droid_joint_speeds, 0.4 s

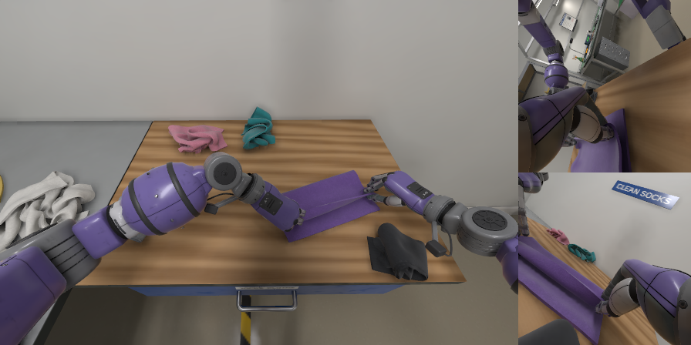R joints 13 66 -13 105 131 -10 -75, 484 -302 838, 46 26 -85, 74 42 53, 0, tips 16 37 126, 17 53 126, 4 49 125, -12 47 122. L joints 68 27 -62 102 85 -60 -90, 405 -76 836, 31 -42 -85, 69 71 -10, 0, tips 19 -41 125, 16 -54 126, 4 -45 124, -13 -47 122. Torso joints 425. Base. Head 0 50. Camera 166 0 1302, 64 0 -77, 0 -100 0

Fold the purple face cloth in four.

[-0.13, -0.11, 0.13, -0.03, -0.02, -0.08, -0.09, 1.00, 0.000, 0.000, 0.000, 0.000, 0.000, 0.000, 0.000, 0.000, 0.000, 0.000, 0.000, 0.000, -0.06, 0.00, -0.03, 0.02, -0.06, 0.05, 0.00, 1.00, 0.000, 0.000, 0.000, 0.000, 0.000, 0.000, 0.000, 0.000, 0.000, 0.000, 0.000, 0.000, 0.000, 0.000, 0.000, 0.000, 0.00, 0.00]
